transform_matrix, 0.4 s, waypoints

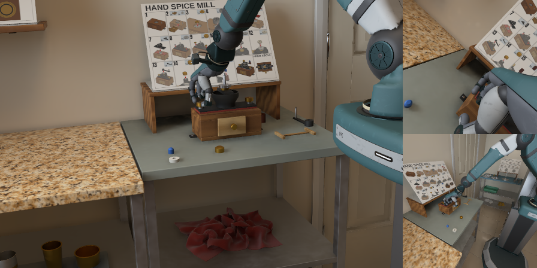R 282 -582 956, 11 2 -99, 18 -98 0, 28, tips 16 17 107, 16 77 107, 6 43 74. Base. Camera 605 750 1273, -23 -93 -28, -97 25 -5
matrix: 0.977 0.178 0.115 0.282 0.178 -0.984 0.017 -0.582 0.116 0.004 -0.993 0.956; gripper: 0.028; thumb: 0.016 0.017 0.107; index: 0.016 0.077 0.107; middle: 0.006 0.043 0.074
base: 0.000 0.000 0.000

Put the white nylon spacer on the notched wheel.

matrix: 0.923 0.362 0.127 0.379 0.359 -0.932 0.052 -0.478 0.137 -0.002 -0.991 0.867; gripper: 0.029; thumb: 0.015 0.016 0.107; index: 0.016 0.078 0.107; middle: 0.006 0.044 0.074
